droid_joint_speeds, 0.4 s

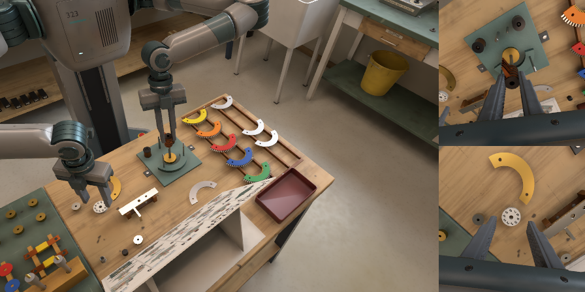R joints 93 50 -101 113 -93 80 -67, 556 -268 54, 0 0 -100, 76 65 1, 56. L joints 99 20 -99 120 -101 78 -98, 528 1 121, 24 -9 -97, 34 94 0, 23. Torso joints 649. Base. Camera 1067 -339 821, -44 48 -76, 66 75 9

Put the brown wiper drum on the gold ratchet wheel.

[0.00, -0.01, 0.00, -0.01, 0.00, 0.00, 0.00, 0.56, 0.00, 0.01, 0.00, 0.00, -0.01, 0.00, -0.01, 0.88, 0.000, 0.000, 0.000, 0.000]
